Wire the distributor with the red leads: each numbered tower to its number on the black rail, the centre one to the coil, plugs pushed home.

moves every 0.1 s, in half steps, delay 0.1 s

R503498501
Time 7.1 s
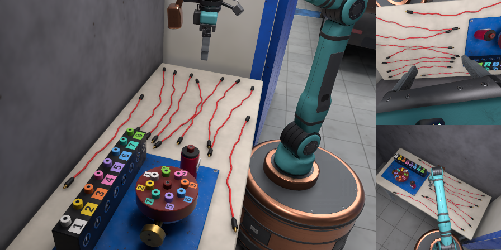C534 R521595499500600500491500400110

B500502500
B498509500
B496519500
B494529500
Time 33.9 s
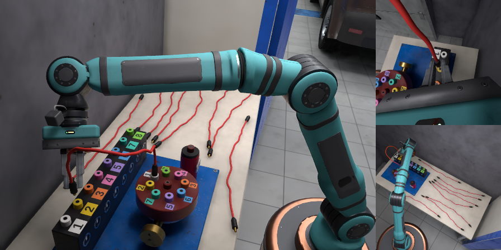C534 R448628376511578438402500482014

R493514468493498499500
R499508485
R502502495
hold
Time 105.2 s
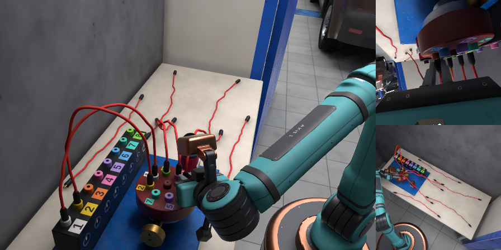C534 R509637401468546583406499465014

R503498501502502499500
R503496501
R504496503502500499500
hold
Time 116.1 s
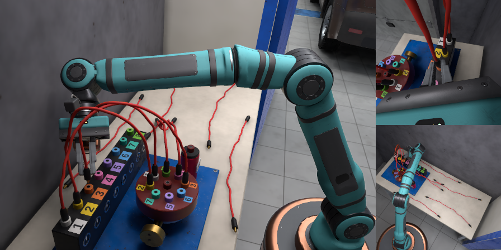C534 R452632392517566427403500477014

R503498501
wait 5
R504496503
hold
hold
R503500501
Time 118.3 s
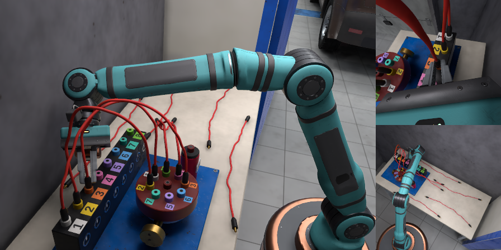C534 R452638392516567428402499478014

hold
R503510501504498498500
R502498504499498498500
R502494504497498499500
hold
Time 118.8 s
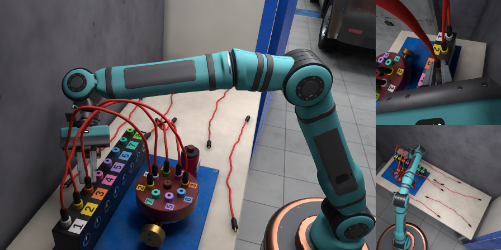C534 R452638392517566427403500477014

hold
R504494503500500500500
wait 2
R504494503500500500510
R504494503500500500507
hold
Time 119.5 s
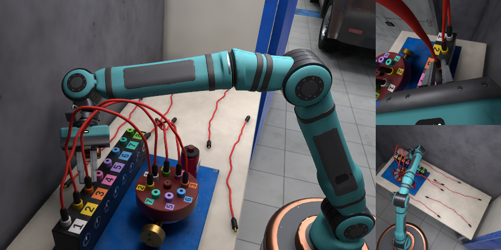C534 R453638392517566427403500477024

hold
R501498502
R502496504
R501490515503500501500
R503484530507500501500
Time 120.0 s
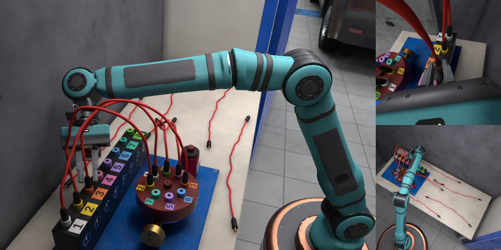C534 R453638393517566427403500477021

R505476553512502503500
R509470578520502504500
R513466600527502505500
R519468617532502507500
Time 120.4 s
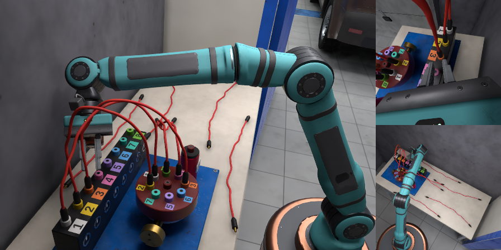C534 R453634402515572432402500478021

R521474627536504510500
R524482633537504509500
R523490635540504510503
R523498635542504509500
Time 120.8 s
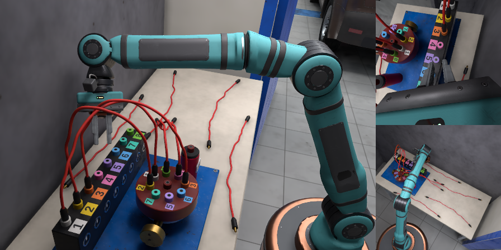C534 R456630423511584448402500480021

R523504635544504508500
R525508635544504508500
R526514634546502507500
R528520633546502507500
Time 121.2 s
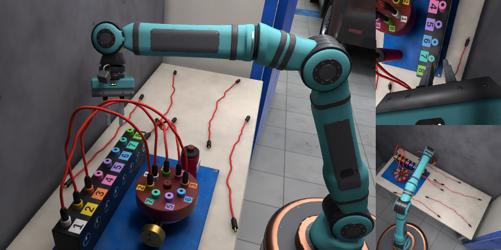C534 R460631445505595469402500482024

R532524631546502507500
R535528629546502507500
R539532628546502509503
R543534626546502509500
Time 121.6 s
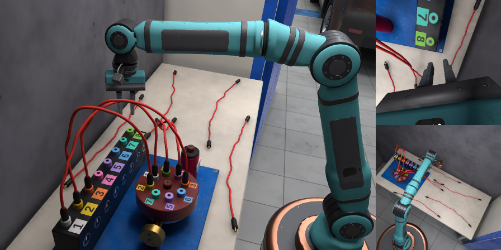C534 R465636467501600494401500484024

R547538622546502507500
R551540620546502507500
R555546615546502507500
R557550610543500506500
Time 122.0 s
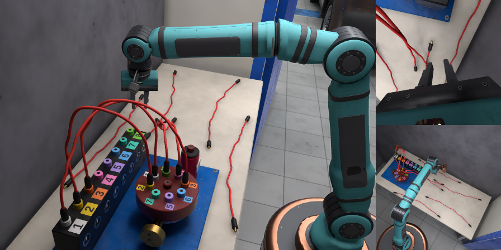C534 R472642488497598519401500485027

R558556598540500505500
R553558588533500504500
R544558570527500505503
R531552552519500502500
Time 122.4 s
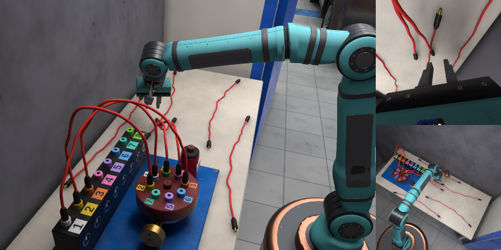C534 R481652504494592540401500485029

R521540534512500501500
R511526519
R506512508503500501500
hold
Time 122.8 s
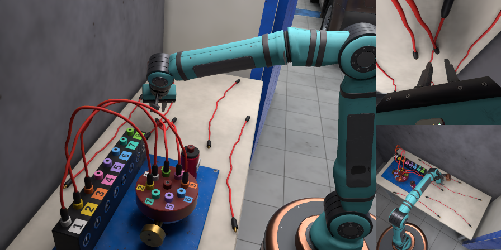C534 R484659510493589545401500485030

R502498499
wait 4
R501498497
hold
hold
hold
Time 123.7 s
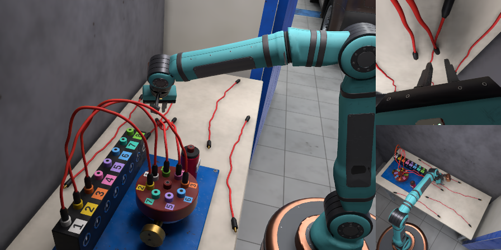C534 R484659510493589546401500485030

R501500497
R501506497500500500496
R502520499
R502532499
R502540499
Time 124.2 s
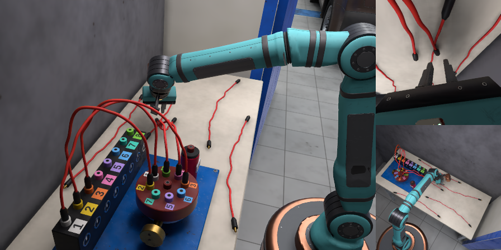C534 R484660510493589546401500485026

R502542499500498500500
R502534499
R502526499
R502514499
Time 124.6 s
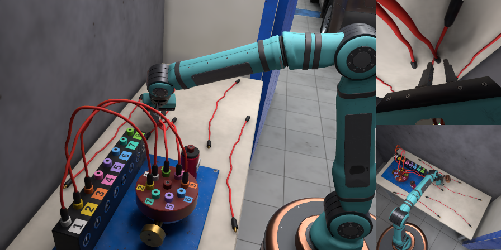C534 R484667510493589546401500484026

R502508499
hold
hold
R502498499500500500474
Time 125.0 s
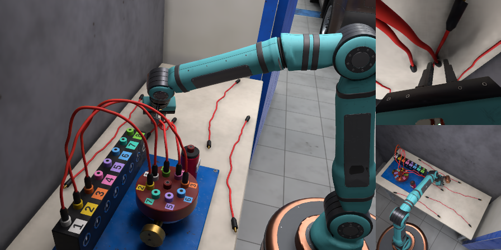C534 R484670510493589546401500484026

hold
hold
hold
hold
hold
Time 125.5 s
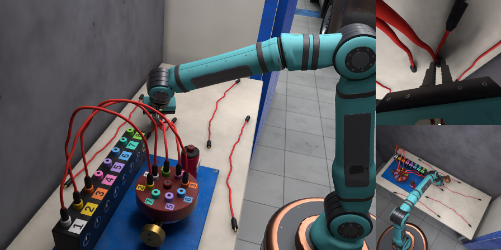C534 R484670510493589546401500484014

R501494497
R498490496
R496478491496500500500
R490464485491500500500
R478446468484502499500
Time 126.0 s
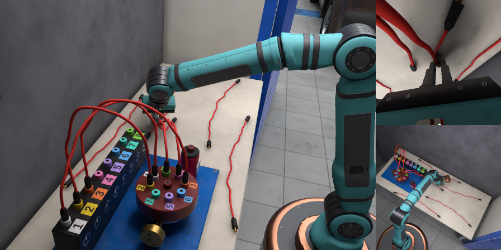C534 R484668509493589545401500484014

R468434451479502497500
R456428432473502495500
R449426418469500495500
R447428408464502495500
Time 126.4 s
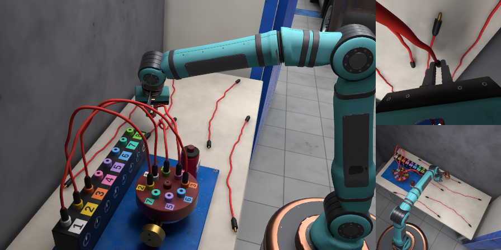C534 R478658501495594533401500485014

R447430399462502496500
R449436394460502495500
R452440390460500495500
R455442388460500495500
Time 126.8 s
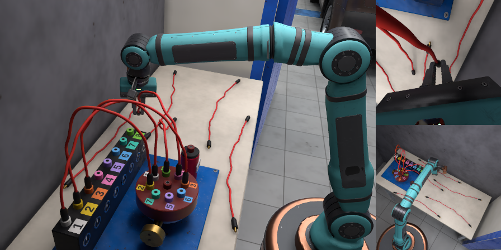C534 R469647485498599513401500486014

R458446385460500495500
R462448383460500495500
R465450381458500496500
R471454379457498494500
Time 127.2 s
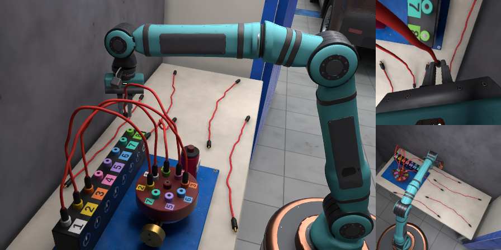C534 R462638465501600490401500486014

R474456377457498494500
R478462375457498494500
R482466374457498494500
R485472372457498494500
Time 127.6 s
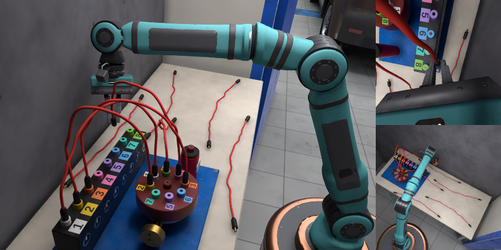C534 R457631445505594467401500485014

R490478372459496493500
R494486372462496494500
R499494374464496495500
R502506384469496495500
